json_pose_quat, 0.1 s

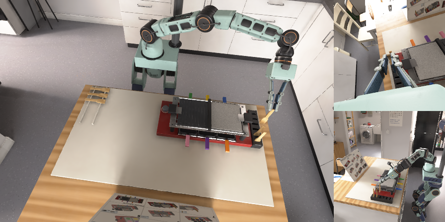R 483 613 230, 71 0 -71, -1 -100 0, 13. Base. Camera 1040 194 892, -57 -4 -82, -13 99 4
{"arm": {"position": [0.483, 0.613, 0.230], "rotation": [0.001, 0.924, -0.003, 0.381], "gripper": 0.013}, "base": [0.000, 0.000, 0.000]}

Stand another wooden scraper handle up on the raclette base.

{"arm": {"position": [0.484, 0.612, 0.196], "rotation": [-0.001, 0.926, -0.002, 0.379], "gripper": 0.007}}
